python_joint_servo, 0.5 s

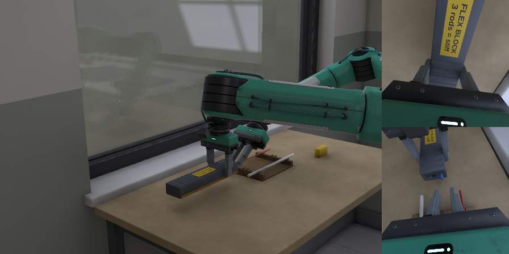R joints 91 18 -114 76 -29 32 -72, 674 78 60, 2 79 -61, 100 -2 1, 21. L joints 99 33 -112 87 98 -73 140, 656 187 62, 0 0 -100, 100 -2 0, 58. Torso joints 532. Base. Camera -266 1308 626, 65 -70 -28, -74 -67 -3
right.servo_j([1.588, 0.320, -1.989, 1.319, -0.503, 0.557, -1.252])
right.gripper.move(0.021)
left.servo_j([1.724, 0.572, -1.957, 1.515, 1.717, -1.276, 2.450])
left.gripper.move(0.058)
torso.move(0.532)
base.move(0.000, 0.000, 0.000)

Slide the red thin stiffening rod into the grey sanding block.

right.servo_j([1.554, 0.444, -1.950, 1.248, -0.471, 0.713, -1.386])
right.gripper.move(0.030)
left.servo_j([1.727, 0.570, -1.959, 1.516, 1.715, -1.281, 2.452])
left.gripper.move(0.048)
